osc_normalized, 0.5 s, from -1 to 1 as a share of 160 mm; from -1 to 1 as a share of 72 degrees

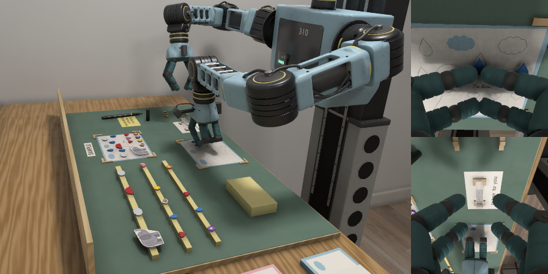R 337 -278 132, -1 26 -97, -100 0 0, 28, tips 19 -22 131, 19 22 131, -19 22 131, -19 -22 131. L 342 -53 17, -7 0 -100, 2 -100 0, 2, tips 19 9 109, 19 -10 110, -19 -7 108, -19 7 108. Base. Camera 737 875 451, -36 -85 -37, -93 37 5

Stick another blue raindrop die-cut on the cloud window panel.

[0.000, 0.000, 0.000, 0.000, 0.000, 0.000, 0.50, 0.000, 0.000, 0.000, 0.000, 0.000, 0.000, 0.000, 0.000, 0.000, 0.000, 0.000, 0.000, 0.004, -0.006, -0.033, 0.000, 0.000, 0.000, 1.00, 0.000, 0.000, 0.000, 0.000, 0.000, 0.000, 0.000, 0.000, 0.000, 0.000, 0.000, 0.000, 0.000, 0.000, 0.000]
